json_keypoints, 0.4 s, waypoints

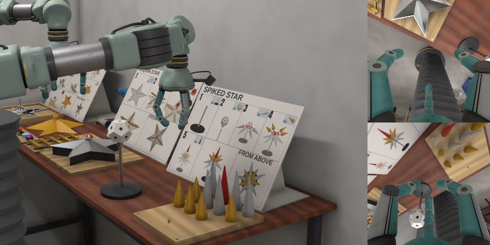R 598 -227 205, -1 0 -100, -98 -22 1, 38, tips 0 -28 147, 24 13 146, -23 14 146. L 488 159 252, 0 0 -100, 71 -70 0, 113, tips 0 65 146, 56 -32 147, -56 -32 147. Base. Camera -465 -1342 595, 68 69 -25, 72 -70 0
{"right": {"points": [598.8, -227.8, 325.4, 626.6, -220.8, 205.2, 569.6, -233.7, 205.5], "thumb": [0.0, -27.5, 146.7], "index": [23.6, 13.3, 146.3], "middle": [-23.4, 13.5, 146.3]}, "left": {"points": [487.9, 159.2, 372.3, 535.9, 112.8, 252.3, 440.8, 206.1, 252.2], "thumb": [0.0, 64.7, 146.5], "index": [56.0, -32.1, 146.9], "middle": [-55.9, -32.1, 146.9]}, "base": [0.0, 0.0, 0.000]}

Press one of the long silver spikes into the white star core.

{"right": {"points": [638.7, -296.7, 274.7, 651.8, -270.4, 154.6, 624.4, -323.0, 154.8], "thumb": [0.0, -28.2, 146.8], "index": [24.0, 13.6, 146.4], "middle": [-23.8, 13.9, 146.4]}, "left": {"points": [488.0, 158.9, 372.3, 536.2, 112.5, 252.4, 440.7, 206.1, 252.3], "thumb": [0.0, 64.9, 146.8], "index": [56.4, -32.2, 146.9], "middle": [-56.3, -32.2, 146.9]}, "base": [-0.2, 0.2, 0.000]}
